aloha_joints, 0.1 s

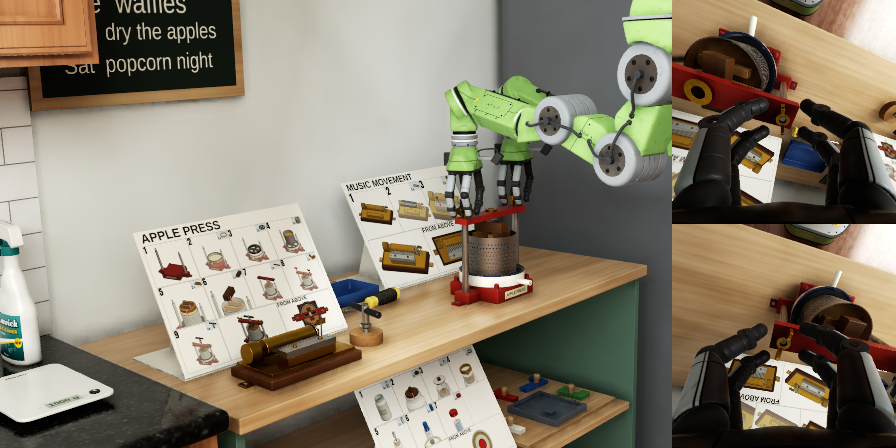R joints -10 23 56 36 63 -151 -32, 605 -102 223, 0 0 -100, -26 96 0, 35, tips 18 -26 146, 18 25 147, -18 25 147, -18 -26 147. L joints -11 22 78 2 46 -128 -16, 604 99 222, 0 0 -100, -30 95 0, 34, tips 18 25 146, 18 -25 147, -18 -25 147, -18 25 146. Torso joints 830. Base. Camera -688 1732 592, 71 -67 -19, -69 -72 -4
[-0.187, 0.393, 1.356, 0.036, 0.795, -2.228, -0.286, 0.27, 0.018, 0.025, 0.146, 0.018, -0.025, 0.147, -0.018, -0.025, 0.147, -0.018, 0.025, 0.146, -0.181, 0.396, 0.976, 0.624, 1.102, -2.644, -0.554, 0.28, 0.018, -0.026, 0.146, 0.018, 0.025, 0.147, -0.018, 0.025, 0.147, -0.018, -0.026, 0.147, 0.830, 0.000, 0.000, 0.000]

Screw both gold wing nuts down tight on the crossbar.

[-0.187, 0.379, 1.257, 0.234, 0.894, -2.377, -0.185, 0.27, 0.019, 0.025, 0.146, 0.018, -0.025, 0.147, -0.018, -0.025, 0.147, -0.018, 0.025, 0.146, -0.182, 0.392, 1.053, 0.531, 1.068, -2.601, -1.147, 0.28, 0.018, -0.026, 0.146, 0.018, 0.025, 0.146, -0.018, 0.026, 0.147, -0.018, -0.025, 0.147, 0.824, 0.000, 0.000, 0.000]
